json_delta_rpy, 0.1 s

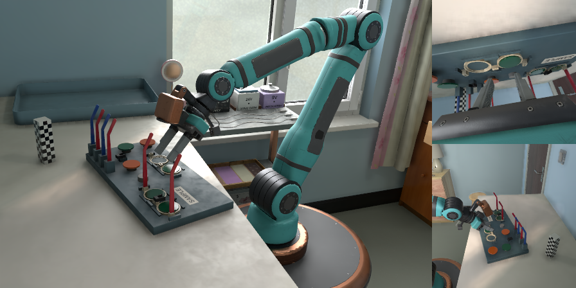R 443 168 62, 63 35 -70, -49 87 0, 44. Camera 545 1182 539, -21 -89 -40, -98 21 4

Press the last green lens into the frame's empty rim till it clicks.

{"arm": {"position": {"x": 14.8, "y": -17.3, "z": -0.5}, "rotation": {"roll": 0.0, "pitch": 0.1, "yaw": -2.2}, "grip": 0.50}}
